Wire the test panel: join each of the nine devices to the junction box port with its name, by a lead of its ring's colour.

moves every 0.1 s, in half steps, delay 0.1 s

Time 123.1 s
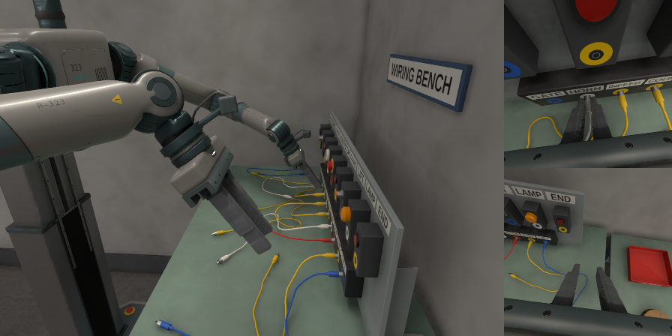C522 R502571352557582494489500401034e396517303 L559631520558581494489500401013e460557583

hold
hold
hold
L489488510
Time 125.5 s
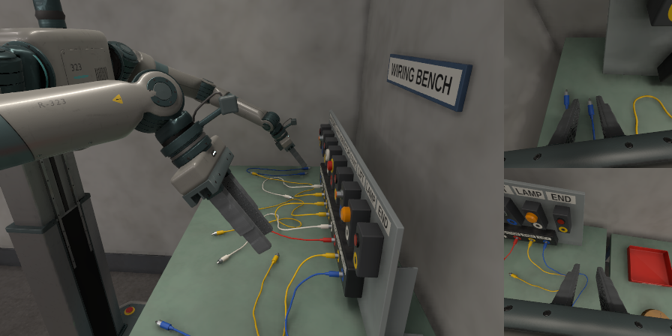C522 R501571352557582494489500401034e396517303 L555635588559581506510500401035e440548607

hold
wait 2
L498498496
hold
hold
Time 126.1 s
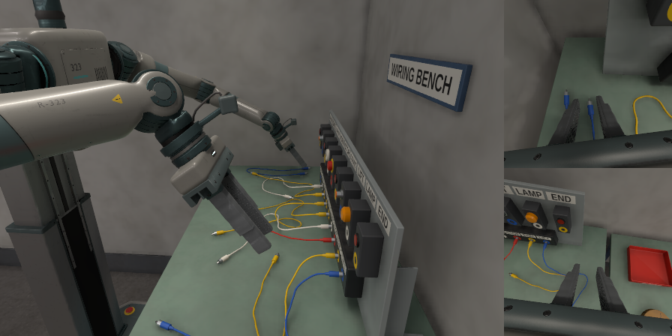C522 R501571352557582494489500401034e396517303 L555636588559581506510500401035e440548607

hold
L497518498
L495540497e513516484
L495550497e513522480
L497544501
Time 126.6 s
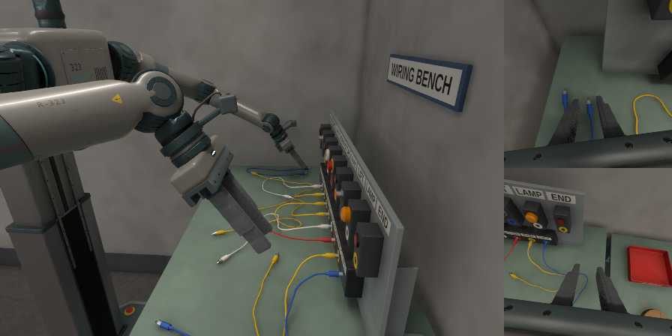C522 R501571352557582494489500401034e396517303 L555640587559581506510500401035e441550606

L497534501
L496526499
L496514499
L497506501
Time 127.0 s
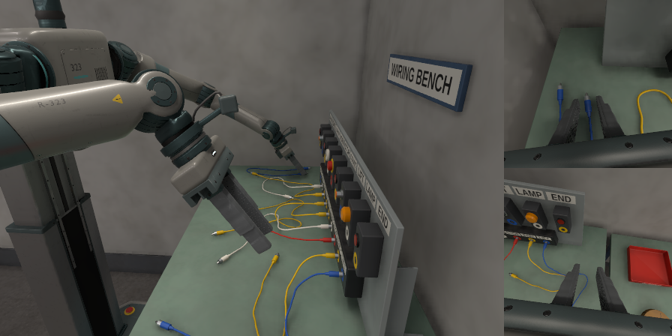C522 R502570352557582494489500401034e396517303 L555646587559581506510500401035e442553604

hold
L498498499500500500465
hold
hold
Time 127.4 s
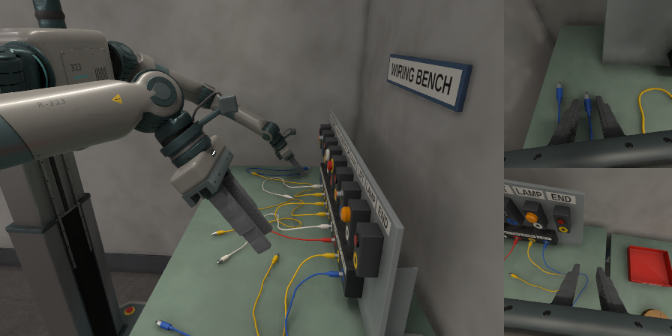C522 R501571352557582494489500401034e396517303 L555647587559581506510500401013e442553603

hold
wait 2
L489480498
L479460496
L468438484500502500500
